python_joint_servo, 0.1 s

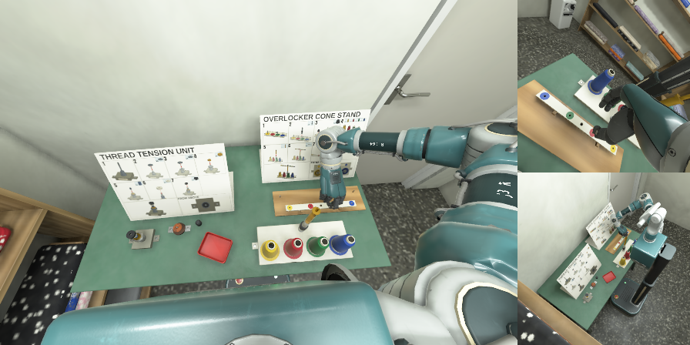R joints 78 55 -115 97 -80 88 33, 357 -283 132, -1 0 -100, -99 -11 1, 38, tips 15 20 124, 23 73 125, 6 73 125, -10 40 66, -21 39 60. Torso joints 834. Base. Head -5 60. Camera 120 -11 759, 49 -4 -87, -9 -100 0
arm.servo_j([1.368, 0.966, -2.001, 1.698, -1.388, 1.534, 0.584])
arm.gripper.move(0.038)
arm.move_thumb(0.015, 0.020, 0.124)
arm.move_index(0.023, 0.073, 0.125)
arm.move_middle(0.006, 0.073, 0.125)
arm.move_ring(-0.010, 0.040, 0.066)
arm.move_little(-0.021, 0.039, 0.060)
torso.move(0.834)
base.move(0.000, 0.000, 0.000)
head.move(-0.087, 1.049)

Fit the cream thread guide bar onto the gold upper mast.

arm.servo_j([1.267, 0.924, -1.993, 1.575, -1.376, 1.436, 0.584])
arm.move_little(-0.021, 0.039, 0.059)
head.move(-0.086, 1.047)
